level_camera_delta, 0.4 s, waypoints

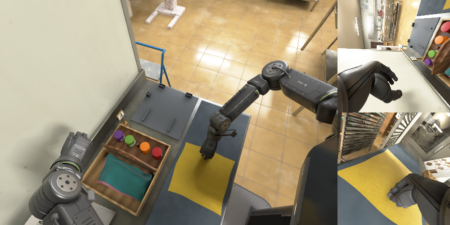R 166 839 267, 0 100 0, -43 0 -90, 0, tips 12 42 102, 19 44 106, 3 42 105, -11 38 102, -23 40 92. L -292 498 184, -59 74 31, -38 8 -92, 22, tips 12 -22 104, 18 -57 106, 3 -57 105, -10 -57 102, -23 -58 92. Base. Camera 857, -3 85 52, 100 3 0

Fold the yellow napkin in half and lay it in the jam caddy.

R503479493500500500500t500492502i499502499m500504500r500507500l499509500 L532518506499500499504t500502500i500498500m500498500r500498500l500497500 B500500500
